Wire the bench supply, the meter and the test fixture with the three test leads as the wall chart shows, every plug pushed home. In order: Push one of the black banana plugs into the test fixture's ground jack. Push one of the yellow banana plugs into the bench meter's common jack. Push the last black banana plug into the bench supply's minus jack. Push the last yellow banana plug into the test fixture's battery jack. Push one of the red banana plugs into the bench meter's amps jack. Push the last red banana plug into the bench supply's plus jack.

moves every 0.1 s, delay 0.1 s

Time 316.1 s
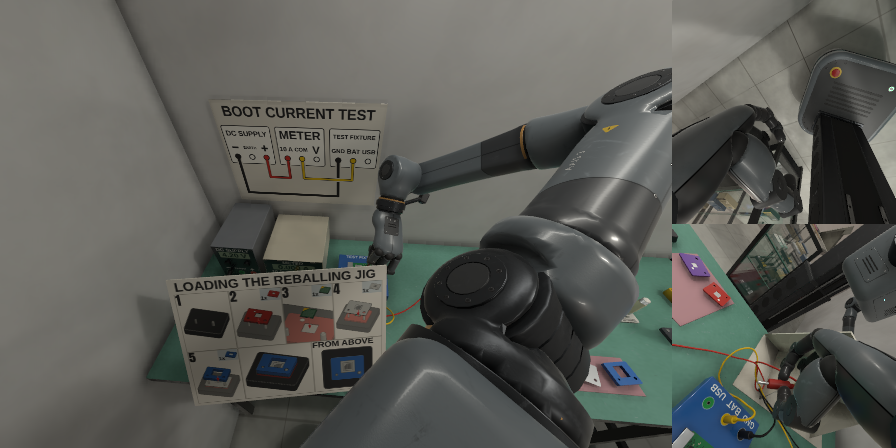C544 R521623342469595499505500400001t517531608i524552609m506545564r486543557e586529320 L449681200592540496539415537029t517485608i527423609m506456575r487460567e458603140 E457545

R449490499502492509500t502502500i500497498m500500501r500500501
R447497497501490506500t501502499m500500502
R447503497501489504500r500499502e470521531
R448510497501487500500m500500502
R451514497501485497500t501503499i500496497
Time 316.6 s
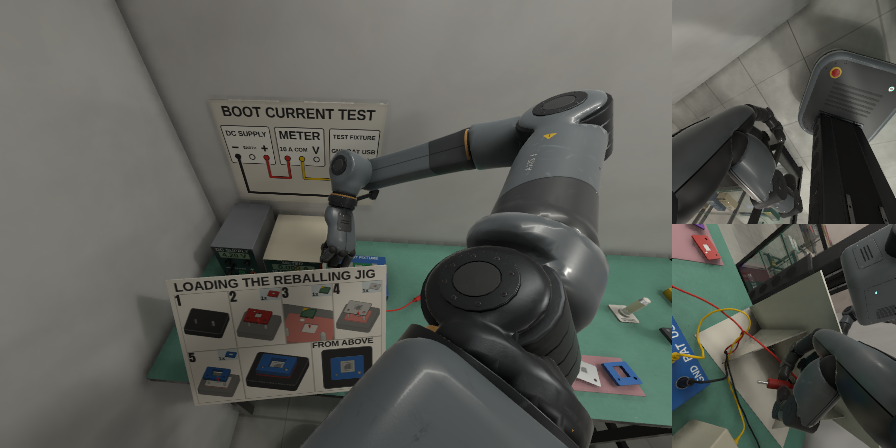C544 R492621341458591493523503403002t517530608i524552609m506545565r487542558e576538333 L449681200592540496539415537029t517485608i527423609m506456575r487460567e458603140 E457545

R456518496502484494500t501504499i500495497m500500499
R462518496503484491500t501505498i499494496r500501499
R469517497504485490500r500501498
R474517498505486490500t501506498i499493496m500500499
R477517498506486489500i500493495
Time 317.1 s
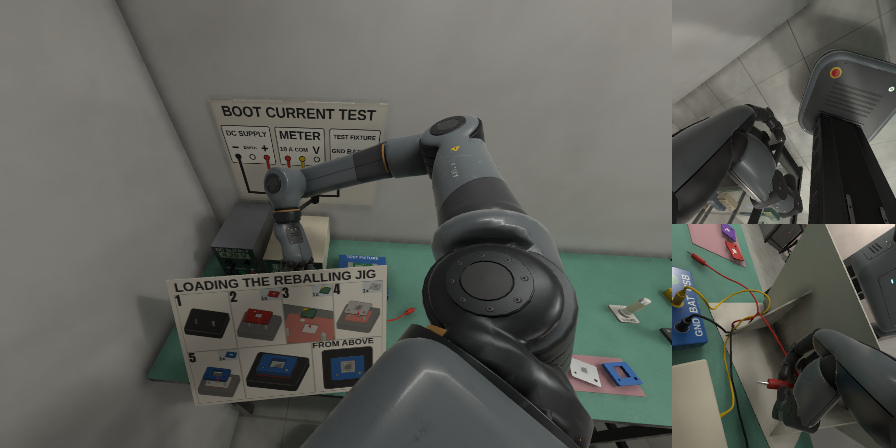C544 R472631338475596487551501414002t517530608i524552609m506545565r486543557e548551346 L449681200592540496539415537029t517485608i527423609m506456575r487460567e458603140 E457545

R479517498506486489500t502506498
R482516499507487489500
R485516499508487489500
R486515500508487489500
R487515502509487489500
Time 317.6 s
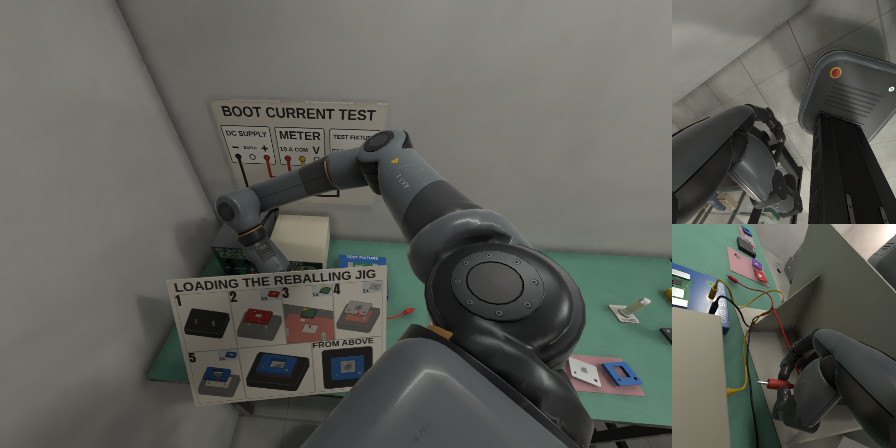C544 R462640338499600495571497430002t517530608i524552609m506545564r486543557e522557347 L449681200592540496539415537029t517485608i527423609m506456575r487460567e458603140 E457545

R488516504509487490500
R489516506510488490500
R492516506510488490500
R495517505511488490500
R499517504511488490500
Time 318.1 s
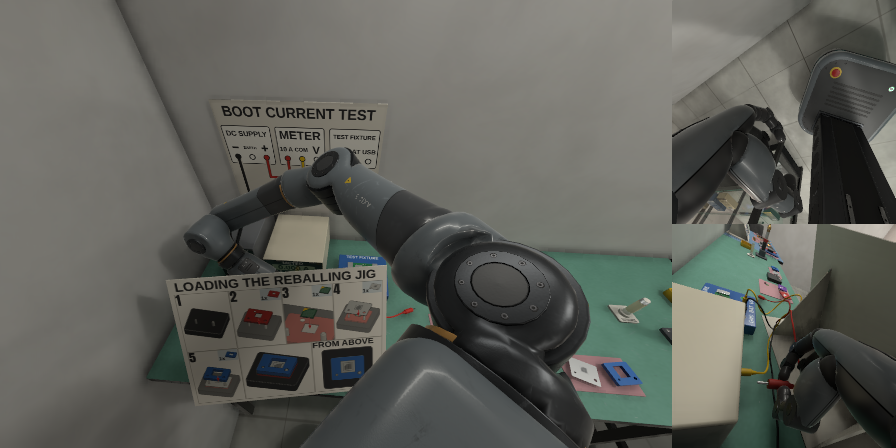C544 R457649341517597514585492448002t517530608i524552609m506545564r486543557e501562339 L449681200592540496539415537029t517485608i527423609m506456575r487460567e458603140 E457545

R501517503511488490500
R501515504511488491500
R501514504511488492500
R501512503511488492500
R500510503511488492500t502505498m500500499
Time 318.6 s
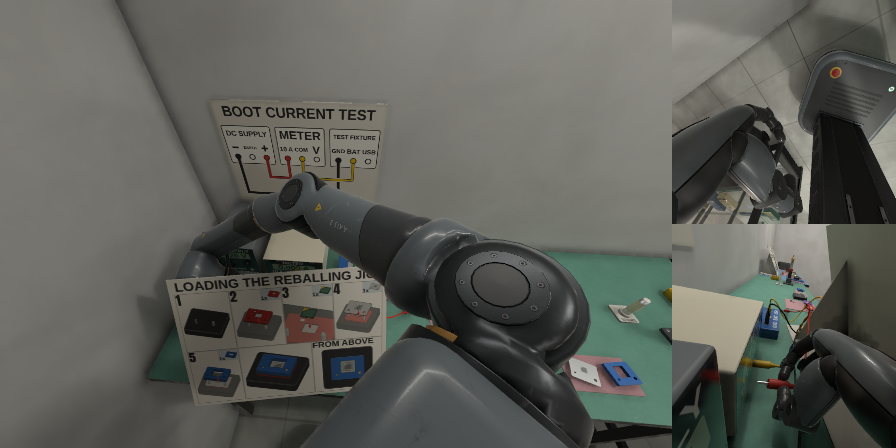C544 R458658344528588539593486466002t517530608i524552609m506545564r486543557e489568330 L449681200592540496539415537029t517485608i527423609m506456575r487460567e458603140 E457545

R498508503509490494500t502504499i500494496
R498505502506493496500t502502499i500496497
Rm500500502r500500501
R500500500501499500500t501502499r500499502
Rm500500502
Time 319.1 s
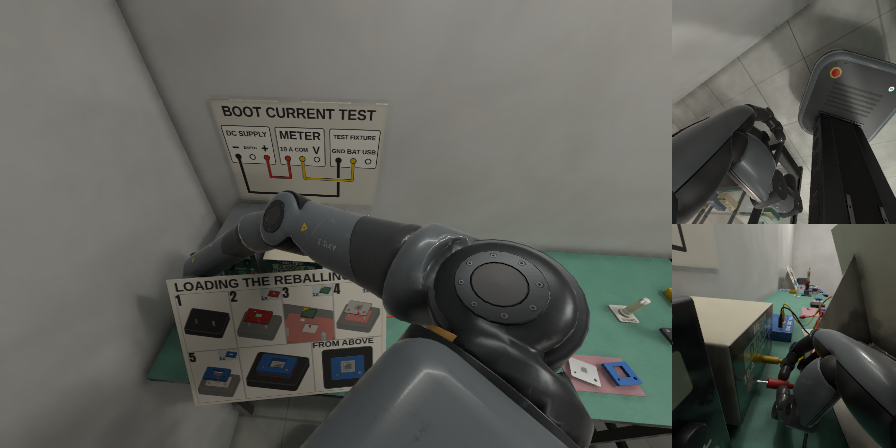C544 R458660346529580552595481477002t518530608i524552609m506545564r486543557e483572324 L449682200592540496538415537029t517485608i527423609m506456575r487460567e458603140 E457545

hold
hold
hold
R501503502
R501506504
R502506504
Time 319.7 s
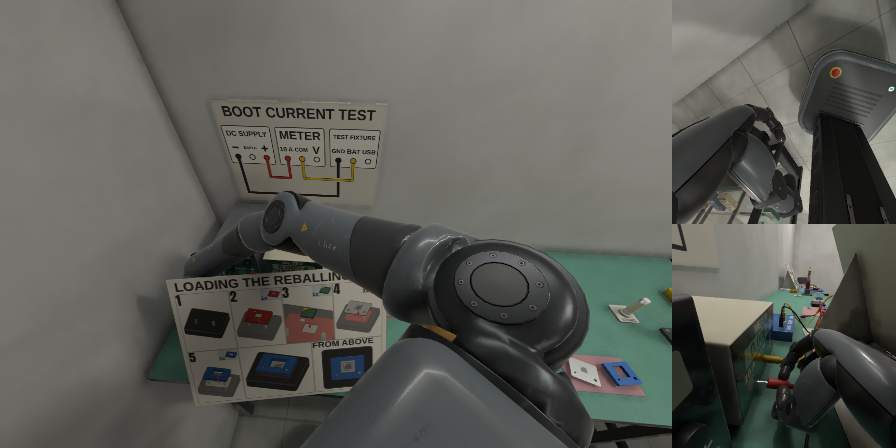C544 R458661346529580553595481477002t518530608i524552609m506545565r487542559e483572324 L449681200592540496538415537029t517485608i527423609m506456575r487460567e458603140 E457545

R503504503
R502502503
R501501502
hold
hold
hold
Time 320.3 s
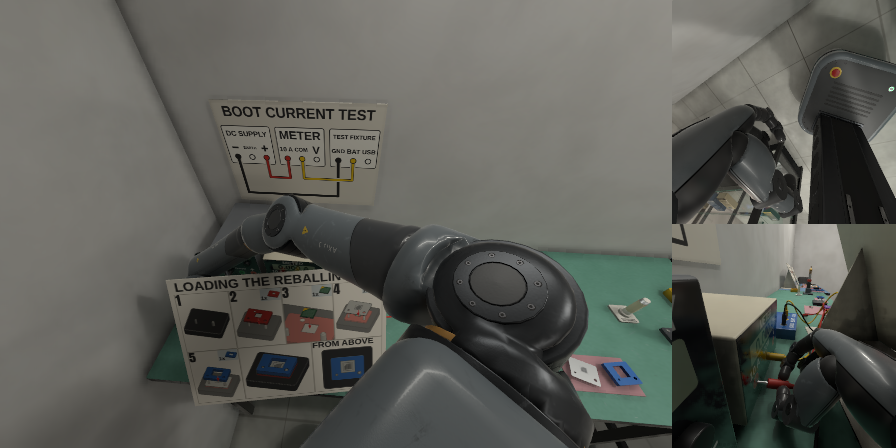C544 R459663348528580553595481477002t518530608i524552609m506545565r487542559e483574323 L449681200592540496538415537029t517485608i527423609m506456575r487460567e458603140 E457545

hold
hold
R501499501
hold
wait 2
R500500501
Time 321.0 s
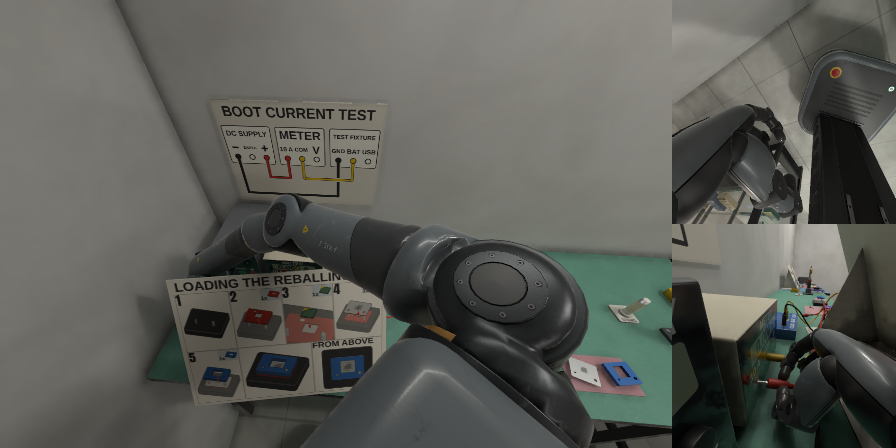C544 R459662348528580553595481477002t518530608i524552609m506545565r487542559e484573324 L449681200592540496538415537029t517485608i527423609m506456575r487460567e458603140 E457545

hold
R500500501
hold
R499499501
R499498502
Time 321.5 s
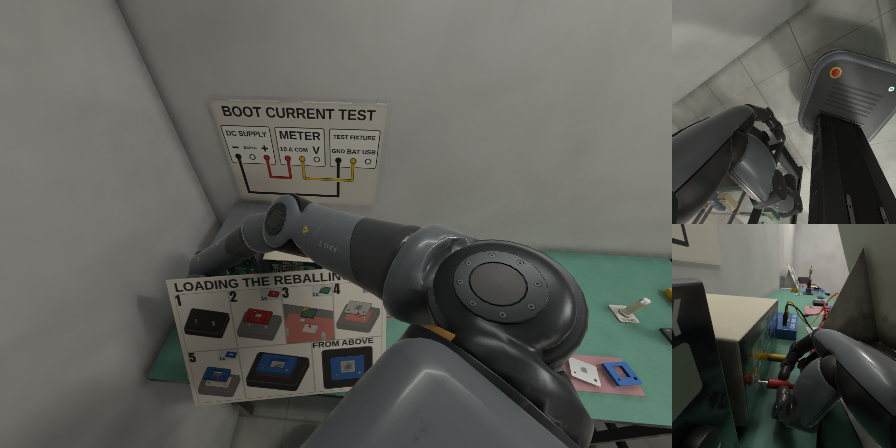C544 R459662348528580553595481477002t517530608i524552609m506545565r487542559e484573324 L449681200592540496538415537029t517485608i527423609m506456575r487460567e458603140 E457545

hold
Rt501503500m500500501
Rt501504499i500495496m500499500
Ri499494496m500500499r500501499
R499500501t502506498i500493495
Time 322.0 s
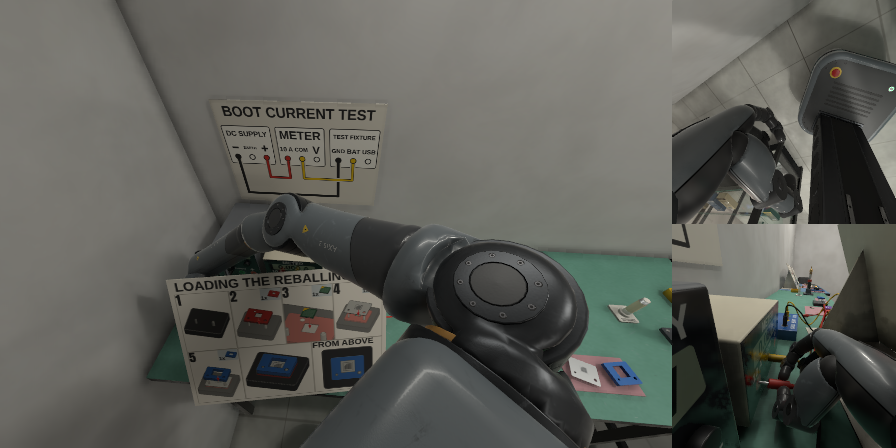C544 R459662348528580552595481477002t517530608i524552608m506544566r487542559e483573324 L449681200592540496538415537029t517485608i527423609m506456575r487460567e458603141 E457545

R498498501500503502500m500501498r500501498
R497497500501506505500
R497496501501506506500
R497496501501506506500
R496495502501507506500
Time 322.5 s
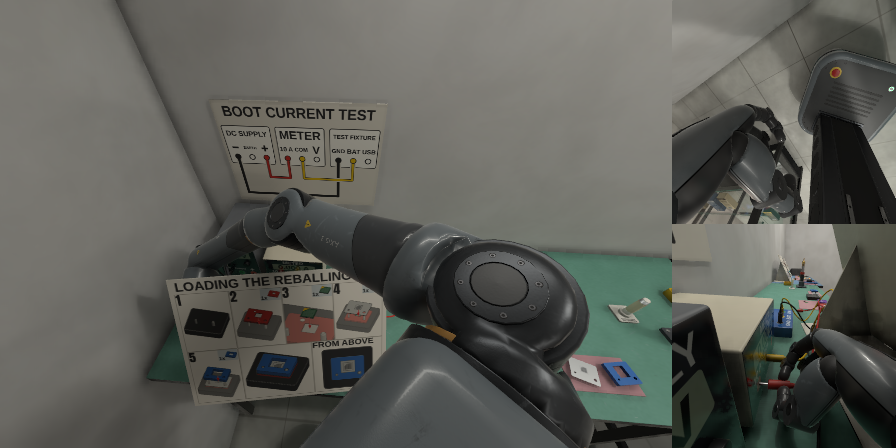C544 R457661348527582551594488470002t517530608i524552608m506545564r486543556e484572325 L449681200592540496538415537029t517485608i527423609m506456575r487460567e458603140 E457545

R496495502501507505500
R498497502
R499499502500501501500
hold
R500500501
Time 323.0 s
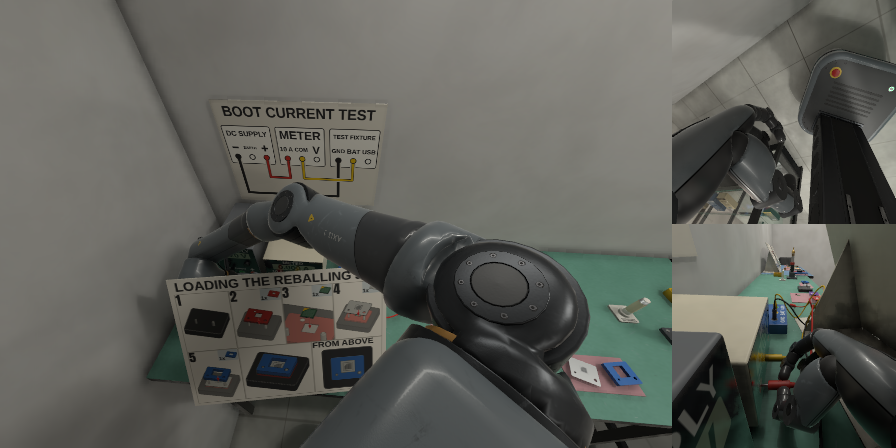C544 R456660349526583550593493463002t517530608i524552608m506545564r486543556e486571327 L449682200592540496538415537029t517485608i527423609m506456575r487460567e458603141 E457545

Rt501509497i499493497
hold
hold
hold
R500500502t502507497
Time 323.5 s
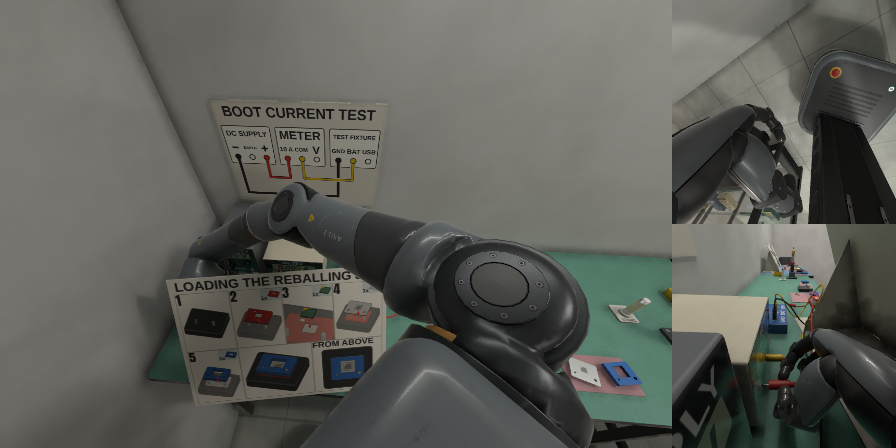C544 R456660349526583550593493463001t516531608i524553610m506545564r486543556e486571327 L449682200592540496538415537029t517485608i527423609m506456575r487460567e458603140 E457545

R501500504t502504498i500494497
R501500505i500495497m500500501r500500501
R501500506t502505498i499494497
R501500505t502507498i499493496
R501500504i499492496
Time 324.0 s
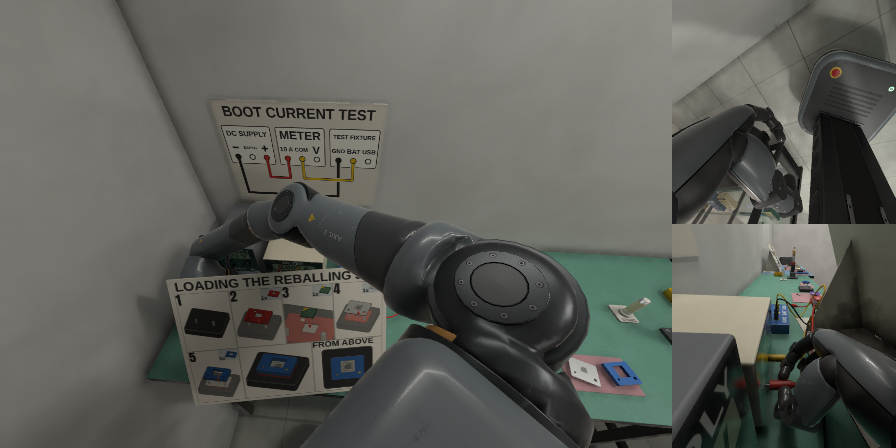C544 R456659350526583550593493463001t515531608i524553610m506545564r486543557e486571327 L449682200592540496538415537029t517485608i527423609m506456575r487460567e458603141 E457545

Rt503508497m500500499r500500499
Rt503509496i499491494
hold
Rt503509497
hold
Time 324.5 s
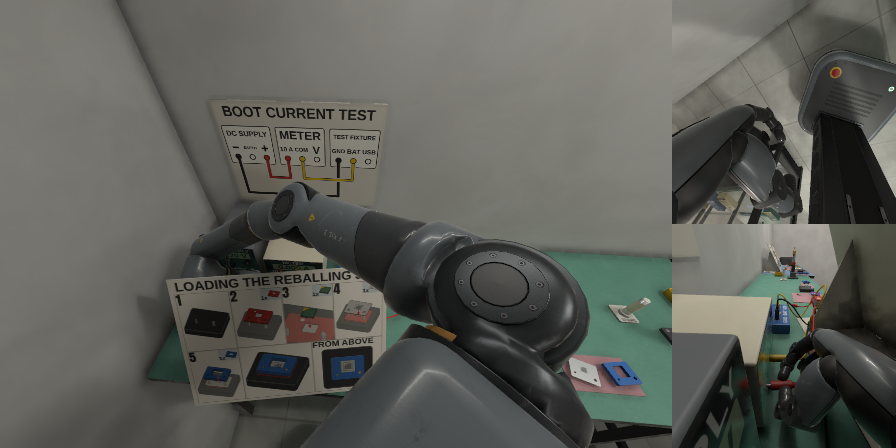C544 R456659350526583550593493463001t515532608i524552610m506545564r486543556e486571327 L449682200592540496538415537029t517485608i527423609m506456575r487460567e458603141 E457545

Rt503508497i499493495m500500501r500500501
R500500501t503504498i500500497m500499505r500498504
R500501498t503499499i501509499m500498508r500497507
R500502494t502497500i501511499m500500506r500499505
R500504489t502496501i501510500m500500506r500500506
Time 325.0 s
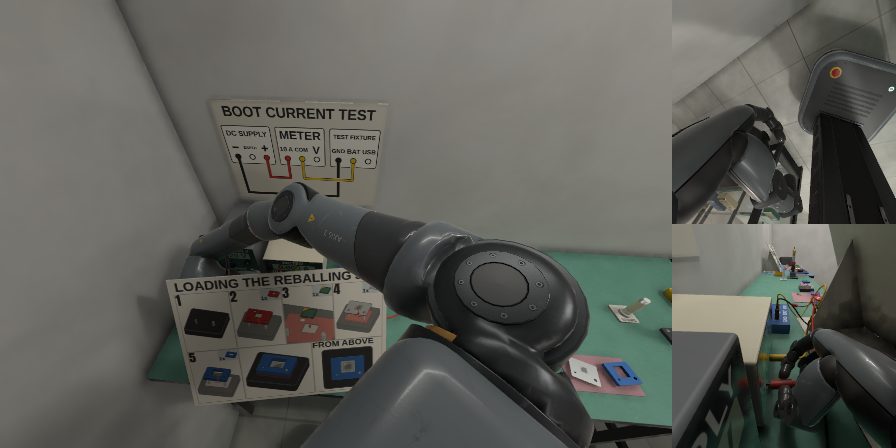C544 R456660350526583550593493463003t517531607i525557609m506543570r487540562e486571327 L449681200592540496538415537029t517485608i527423609m506456575r487460567e458603140 E457545

R500504487t500497500i500505500m500500504r500500504
R500504489t500499500i500501500
hold
hold
hold
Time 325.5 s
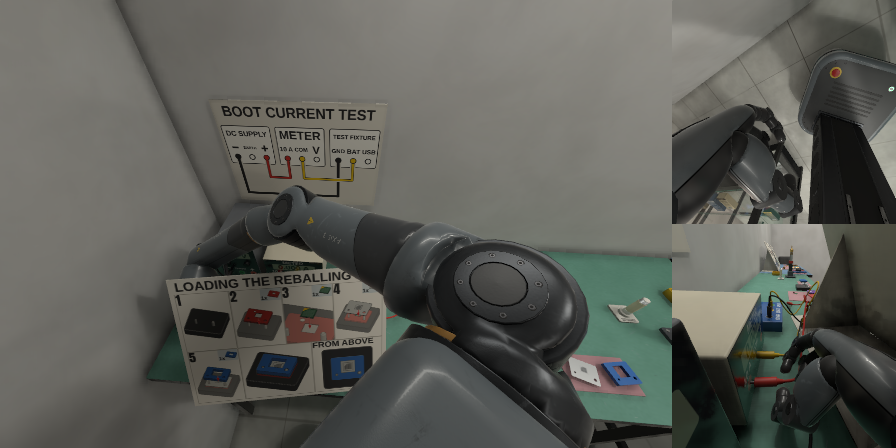C544 R456661345526583550593493463009t517529608i526564609m506544575r487540566e485572326 L449682200592540496538415537029t517485608i527423609m506456575r487460567e458603140 E457545

Rt500504500i500497500
Rt500505500i500495500
hold
Ri500495500
Rt500502500i500495500
Rt500502500i500495500
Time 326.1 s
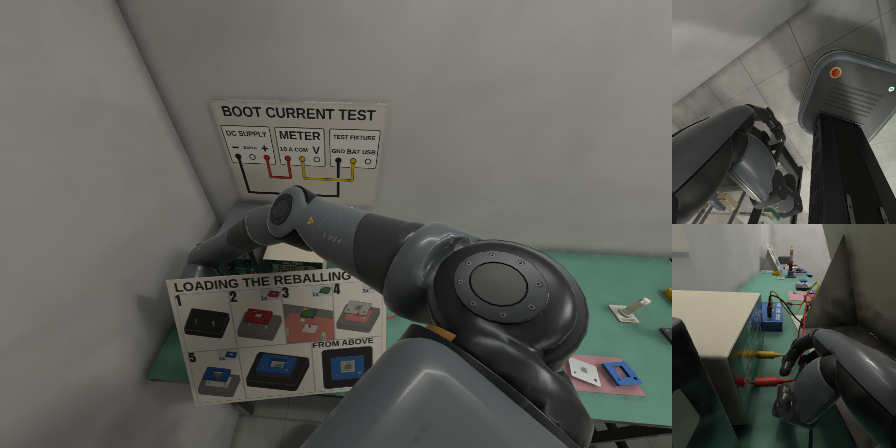C544 R456661345526583550593493463002t517533608i525559609m506544575r487540566e485572326 L449681200592540496538415537029t517485608i527423609m506456575r487460567e458603140 E457545

Rt500503500i500495500
Rt500504500i500495500
R500500499t500499500i500498500
Rt501503498i500497498
Rt501508496i499493496m500500497r500500497
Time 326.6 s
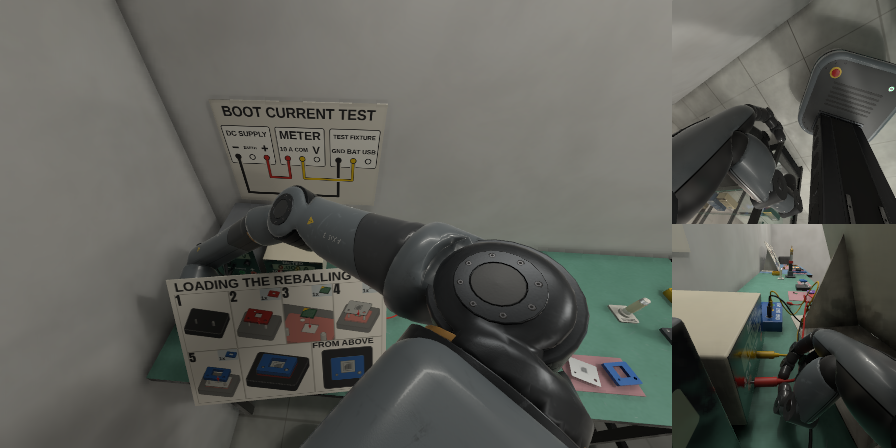C544 R456661345526583550592493463000t517535608i524553610m506544575r487540566e485572326 L449681200592540496538415537029t517485608i527423609m506456575r487460567e458603140 E457545

Rt501511495i499491494
Rm500500497r500500497
R500499500m500500497r500500497
Rm500500497r500500497
R500500501m500500497r500500497
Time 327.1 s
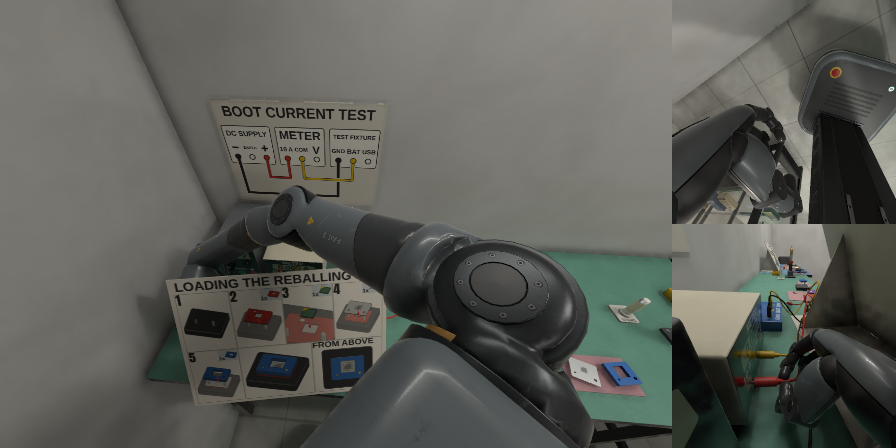C544 R456661345526583550593493463000t516537607i524551608m506544571r487540563e485572326 L449681200592540496538415537029t517485608i527423609m506456575r487460567e458603140 E457545

R500500502t502507497i499494496m500500497r500500497
R500500504t502506498i500495497m500500497
R500500507m500500497r500501498
R501500509t502507497i499493496m500500497
R501500510t502508497i499492496m500501498r500501499
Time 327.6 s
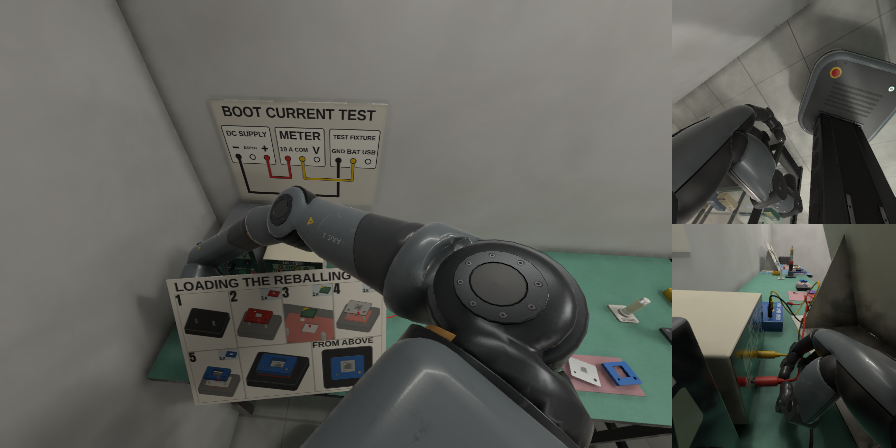C544 R456661346526583550593493463000t516538607i524552608m506544566r487541558e485572326 L449682200592540496538415537029t517485608i527423609m506456575r487460567e458603141 E457545

R502500512r500501499
R502500513m500501499r500501499
R501499511t503508496i499491495r500501499
hold
R502500508
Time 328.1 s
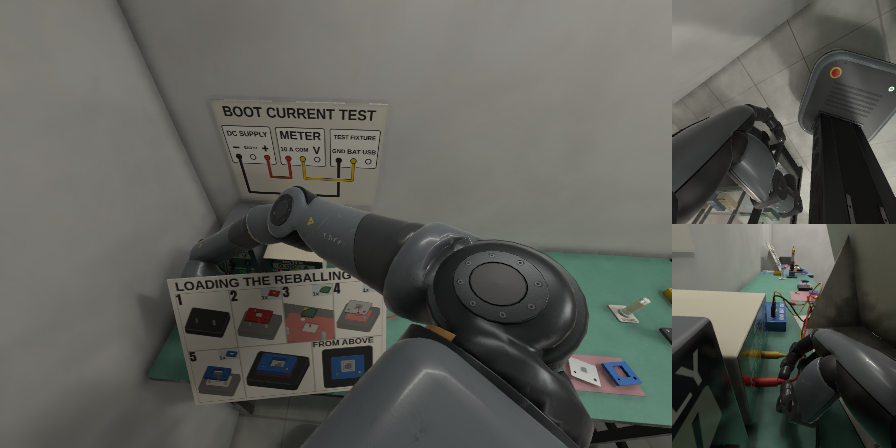C544 R456661348526583549593493463000t515538607i524552608m506545563r486543557e486572327 L449682200592540496538415537029t517485608i527423609m506456575r487460567e458603141 E457545

R503500508
hold
R502500508
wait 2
R502500504
R501500501
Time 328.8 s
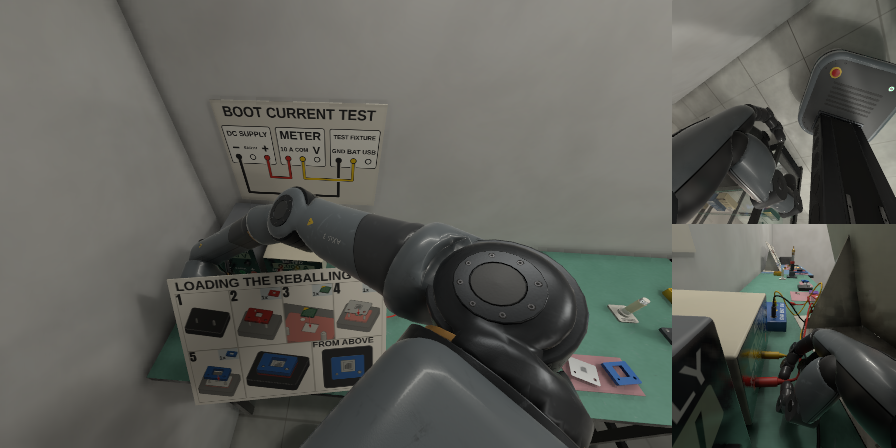C544 R456661349526583550593493463000t515538607i524551608m506545563r486543556e485572326 L449682201592540496538415537029t517485608i527423609m506456575r487460567e458603141 E457545

R501500500
R501500500
hold
R501500500
hold
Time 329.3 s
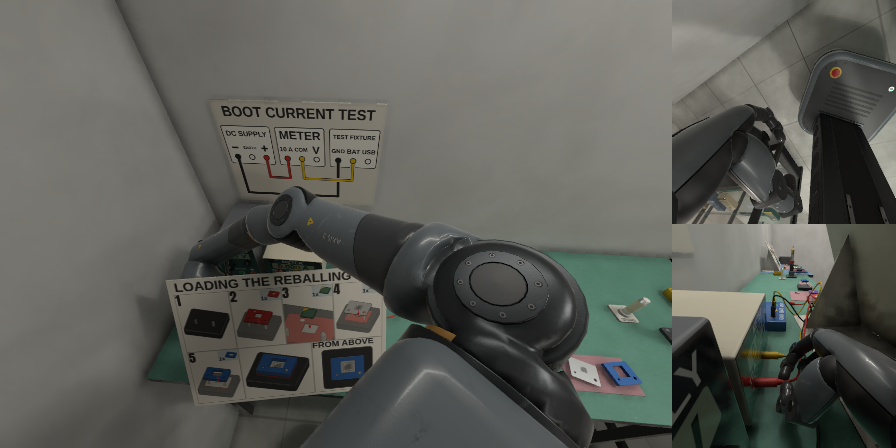C544 R456661348526583550593493463000t516538607i524551608m506545563r486543556e485572326 L449682200592540496538415537029t517485608i527423609m506456575r487460567e458603140 E457545

hold
Rt503507497i500494497m500500501r500500501
Rt502500499i500502499m500499505r500498504
Rt502492501i501511501m500501507r500498508
Rt501490502i501514501m500499509r500500507
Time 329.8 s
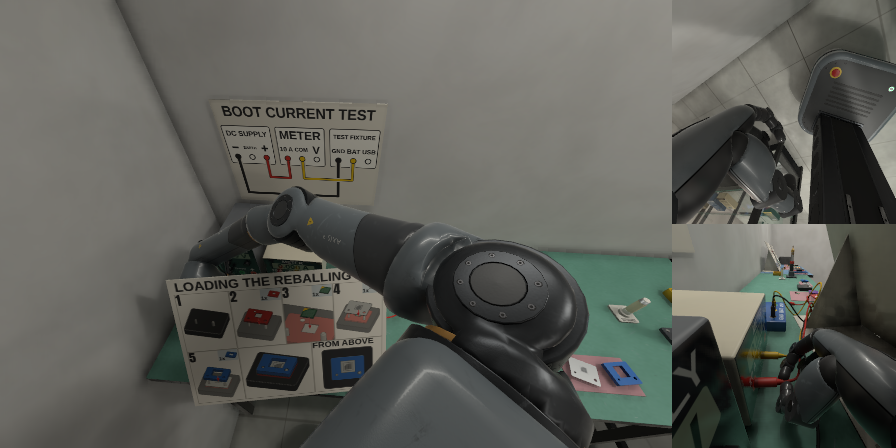C544 R456661348526583550593493463000t516537607i524551608m506545565r487542558e485572326 L449682200592540496538415537029t517485608i527423609m506456575r487460567e458603140 E457545

Rt501490502i501512501m500499507r500500506
Rt500495500r500499503
Ri500502500
Rt500501499
R498494497
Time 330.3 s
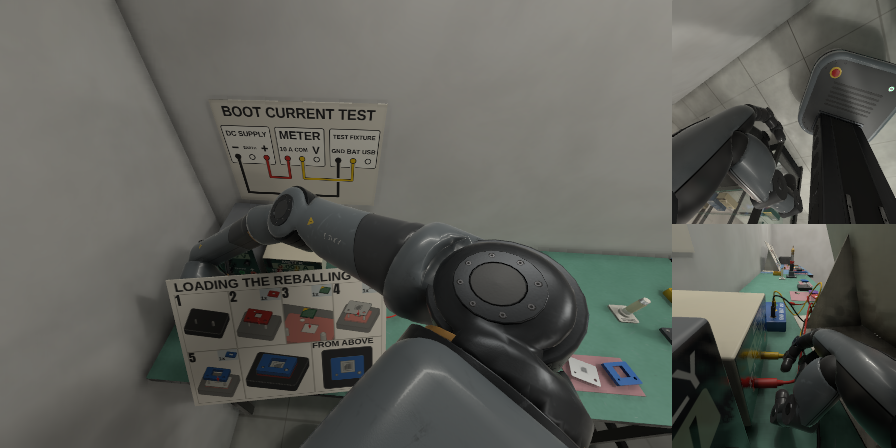C544 R456661348526583550593493463012t517526608i526566609m506543575r487540566e485572326 L449681200592540496538415537029t517485608i527423609m506456575r487460567e458603140 E457545

R495483492501499500500
R495479490498502501500
R500483492493508504500
R505488495489512506500
R507489498487513507500
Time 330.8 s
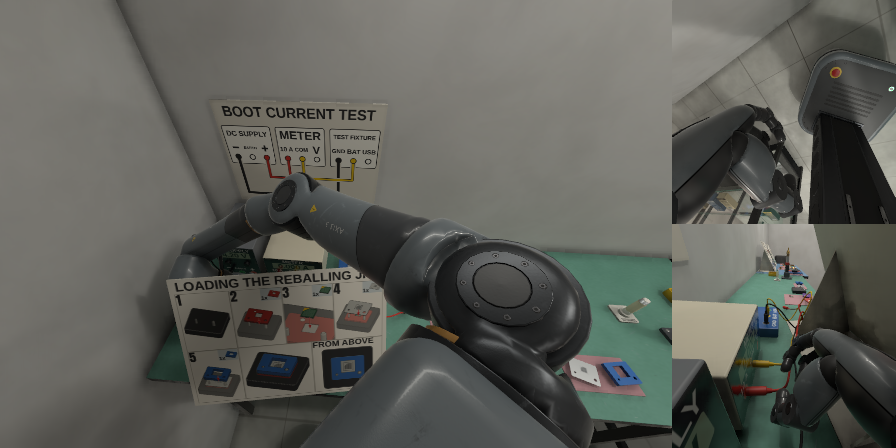C544 R455654344526585545591494459011t517527608i526566609m506544575r487540567e487567330 L450682200592540496538415537029t517485608i527423609m506456575r487460567e459603141 E457545

R510487498486512507500e524487519
R515481496487512508500e533483523
R525476496489510507500e544481525
R538472498491507506500e552476524
R546471501494506505500
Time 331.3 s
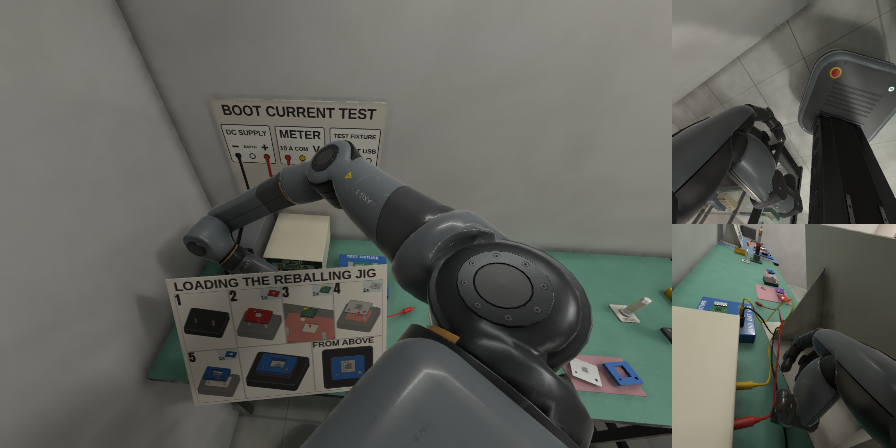C544 R462645341520596519581495441011t517527608i526566609m506544575r487540566e504558341 L450681200592540496538415537029t517485608i527423609m506456575r487460567e459602140 E457545

R549472505496506504500
R538479505496505502500
R518490502
hold
hold
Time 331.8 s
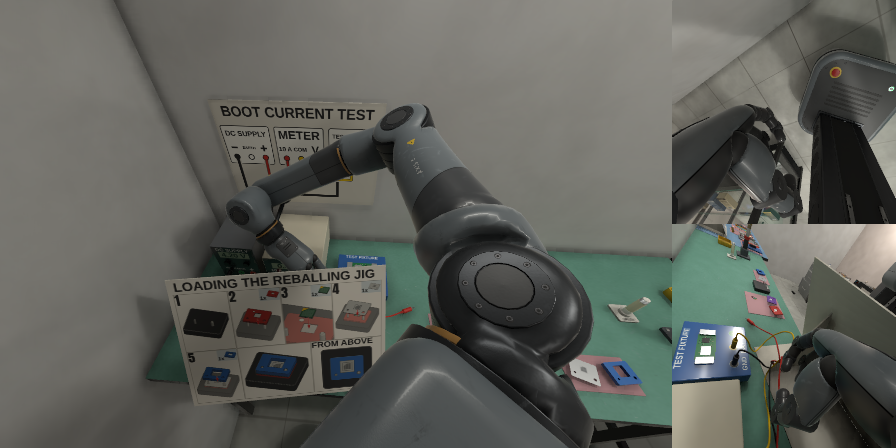C544 R481633343514598510576496435011t517527608i526566609m506544575r487540566e528548348 L449681200592540496539415537029t517485608i527423609m506456575r487460567e458603140 E457545

hold
R515494502501503498500
R530488504502506497500
R543487506503509496500
R550489506503511496500
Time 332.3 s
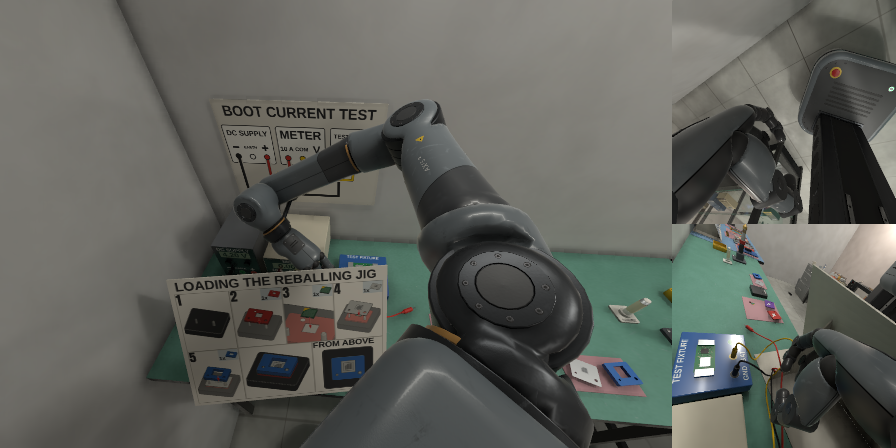C544 R488631343518598511573494432011t517527608i526566609m506544575r487540566e534546348 L450681200592540496538415537029t517485608i527423609m506456575r487460567e459603140 E457545

R553492504503511497500
R554495503502511498500
R555498501501512499500
R555502499501512500500
R554507495501512502500
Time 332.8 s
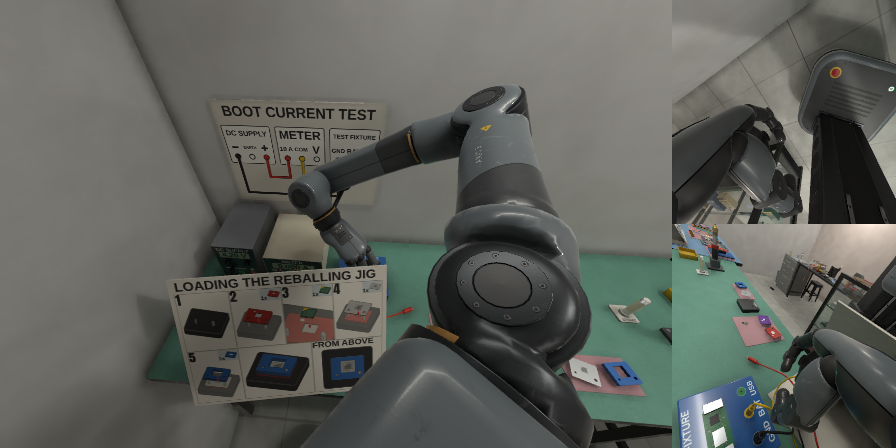C544 R517627346524597511556495418011t517527608i526566609m506544575r487540566e559539342 L449681200592540496538415537029t517485608i527423609m506456575r487460567e458603140 E457545

R551512490501513503500
R543520482501512504500
R534529475502511506500
R521537472502510506500
R510542474501509506500
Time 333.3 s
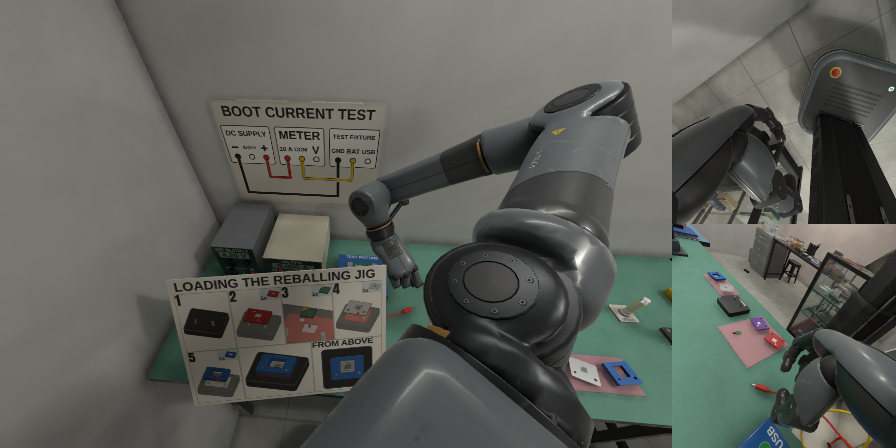C544 R542636339519598509536501407011t517527608i526566609m506544575r487540566e579535329 L449681200592540496538415537029t517485608i527423609m506456575r487460567e458603140 E457545

R503539481501507505500
R501531488501504504500
R500516494
R500504498
hold
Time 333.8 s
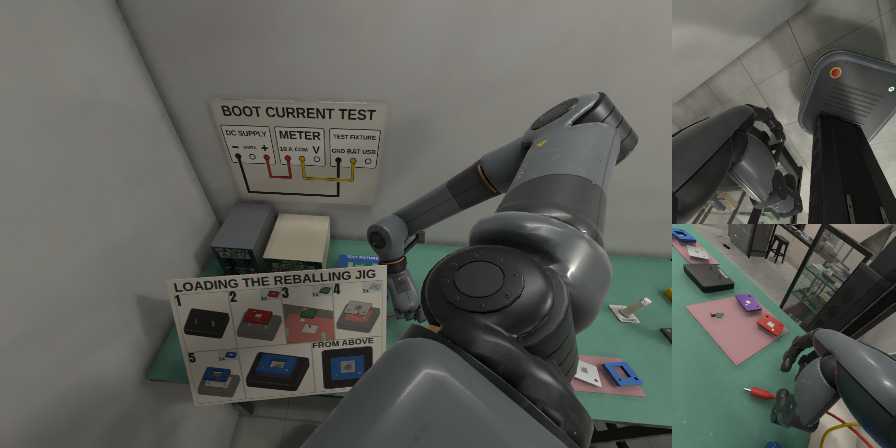C544 R545654329513599509526505404011t517527608i526566609m506544575r487540566e579539330 L449681200592540496538415537029t517485608i527423609m506456575r487460567e458603140 E457545

hold
R501507502500502500500
R503514503500504500500e492504507
R504518502499506500500e491507508
R504519503500506500500
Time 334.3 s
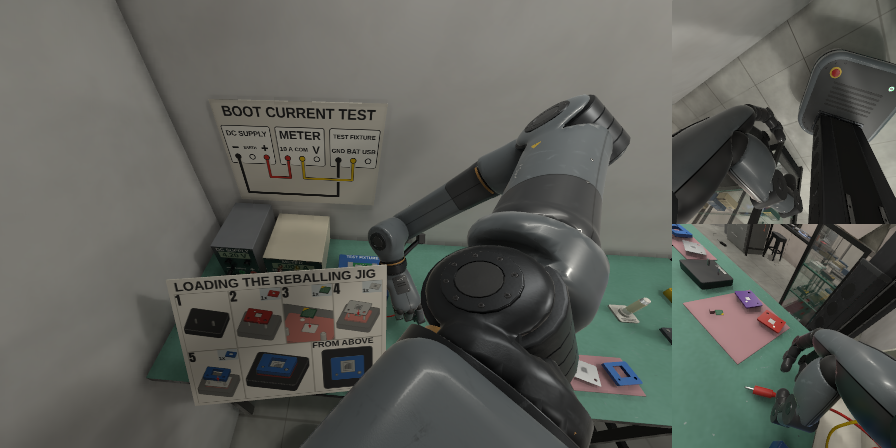C544 R545657330513599508523505403011t517527608i526566609m506544575r487540566e577540332 L449681200592540496538415537029t517485608i527423609m506456575r487460567e458603140 E457545

R504517501500504500500
R501513501
R500510500
R500509500
R500508500
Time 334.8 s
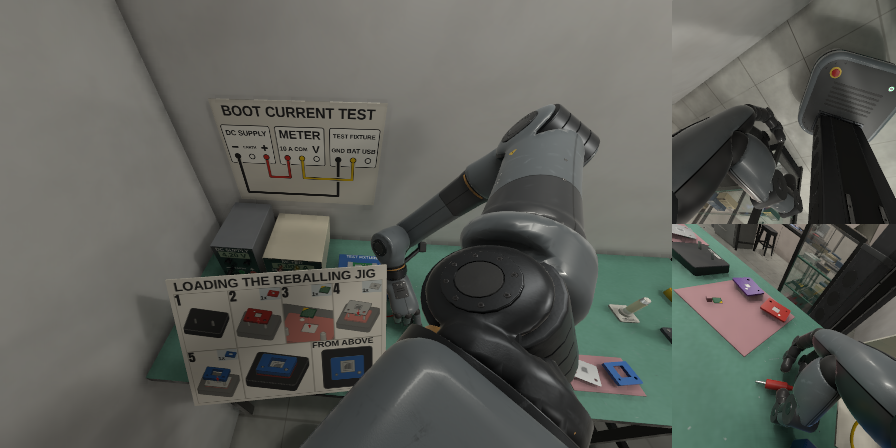C544 R547665331513599507517505402011t517527608i526566609m506544575r487540566e574544335 L449681200592540496539415537029t517485608i527423609m506456575r487460567e458602140 E457545

R500506500
R500503500
Ri500500501
hold
Ri500500501
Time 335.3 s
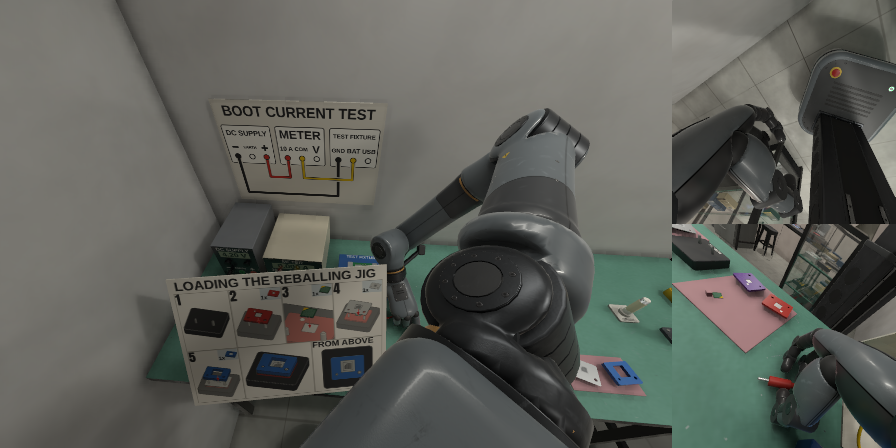C544 R547668331513599507517505402011t517527608i526566608m506544575r487540566e573546336 L449681200592540496538415537029t517485608i527423609m506456575r487460567e458603141 E457545

Rt500502500i500498501
R500503500t500504500i499496501
R500504501t500504500
Ri499496500
Rt500502500i499496500
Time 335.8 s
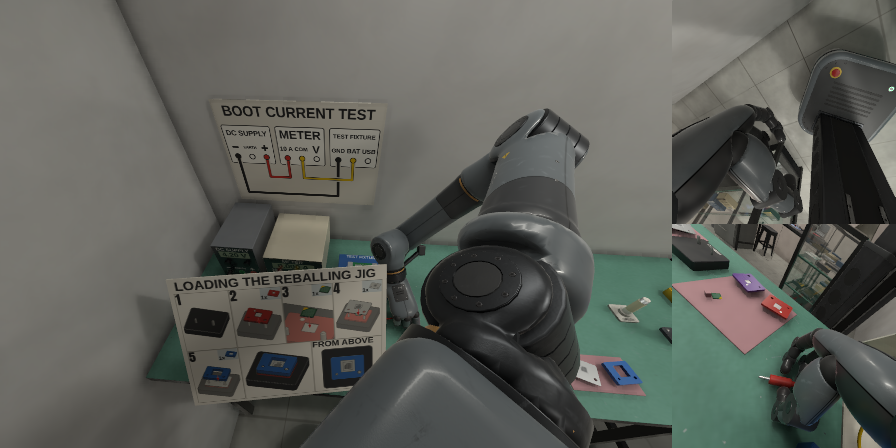C544 R547668331514599507517504402007t517530607i525563608m506544575r487540566e573546336 L449681200592540496538415537029t517485608i527423609m506456575r487460567e458603141 E457545

R500503503t500502500
R500502502i500496501
Rt500502501i500496501
Rt500503501i500496501
Rt500504500i500495500
